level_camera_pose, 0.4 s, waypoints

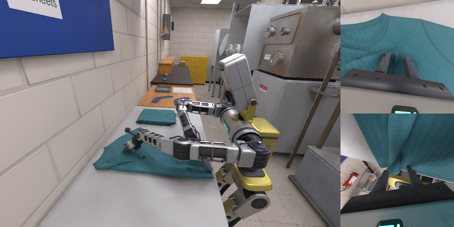R 234 616 677, 52 82 -23, -17 36 92, 50. L -249 620 825, -55 73 40, 59 0 81, 37. Base. Camera 1501, 2 41 91, 100 -4 0
R558654419552582477483536592050 L438655456445573540559500581037 B500500500

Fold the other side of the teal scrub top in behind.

R558654418548588495485513598055 L437655455445573540559500581037
